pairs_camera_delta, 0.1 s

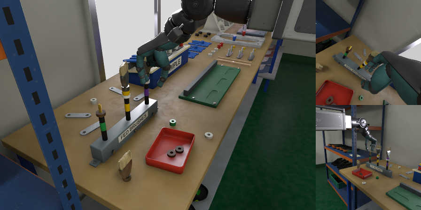R -15 -66 601, 0 85 53, -87 -26 42, 32, tips 15 24 122, 24 71 123, 6 72 123, -8 32 79, -18 32 71. Camera 480, 0 -85 -53

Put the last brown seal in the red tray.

position x=-46 y=-12 z=-32 rotation rx=-0.3 ry=-0.2 rz=+0.1 grip=-1 thumb thumb_x=+0 thumb_y=+0 thumb_z=+0 index index_x=+0 index_y=+0 index_z=+0 middle middle_x=+0 middle_y=+0 middle_z=+0 ring ring_x=+0 ring_y=+0 ring_z=+0 little little_x=+0 little_y=+0 little_z=+0
